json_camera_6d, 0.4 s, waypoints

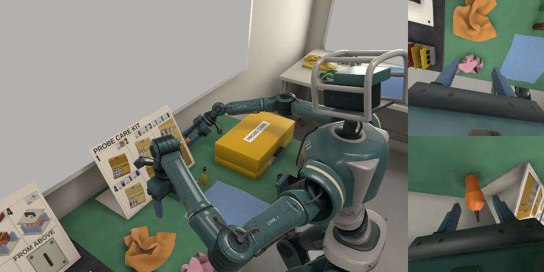R -76 14 1567, -71 67 23, 26 55 -79, 66. L -105 203 962, -2 83 56, 59 -44 68, 69. Base. Camera 1753, 0 -83 -56
{"right": {"position": [-0.076, 0.014, 1.567], "rotation": [0.655, 0.505, 0.562, 0.258, 0.550, -0.794], "gripper": 0.066}, "left": {"position": [-0.105, 0.203, 0.962], "rotation": [-0.809, -0.339, 0.481, 0.588, -0.444, 0.676], "gripper": 0.069}, "base": [0.000, 0.000, 0.000]}

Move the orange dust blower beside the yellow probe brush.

{"right": {"position": [-0.088, 0.023, 1.570], "rotation": [0.655, 0.505, 0.562, 0.259, 0.549, -0.795], "gripper": 0.060}, "left": {"position": [-0.105, 0.203, 0.962], "rotation": [-0.806, -0.332, 0.490, 0.592, -0.448, 0.670], "gripper": 0.069}, "base": [-0.001, 0.000, 0.000]}
